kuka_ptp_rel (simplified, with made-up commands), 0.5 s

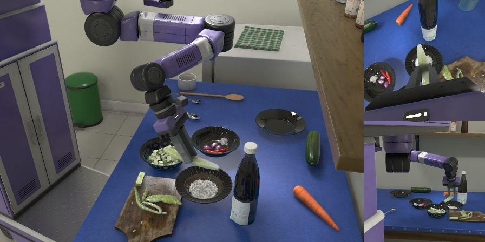R joints -25 89 98 132 -57 -95 69, 731 -197 125, 48 3 -88, 6 -100 0, 23. Torso joints 344. Camera 1119 -959 775, -40 75 -53, 88 47 -1

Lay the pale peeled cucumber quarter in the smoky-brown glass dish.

PTP_REL {A1 -18.77, A2 -0.11, A3 -1.33, A4 1.19, A5 0.62, A6 5.62, A7 13.71}
GRIP(21.1)
SET_torso({t1 -0.9})
